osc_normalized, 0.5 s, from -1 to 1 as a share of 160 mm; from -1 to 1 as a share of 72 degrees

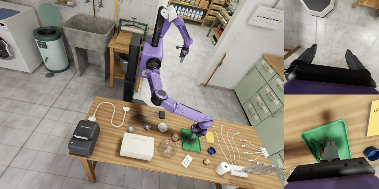R 448 -613 871, 0 0 -100, 99 -11 0, 1. L 391 274 965, 0 0 -100, 0 100 0, 94. Base. Camera -19 -1170 1790, 4 69 -72, 98 11 16

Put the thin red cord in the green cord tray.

[0.000, -0.001, -0.007, 0.000, 0.000, 0.000, 1.00, 0.000, 0.000, 0.000, 0.000, 0.000, 0.000, -1.00, 0.000, 0.000, 0.000]
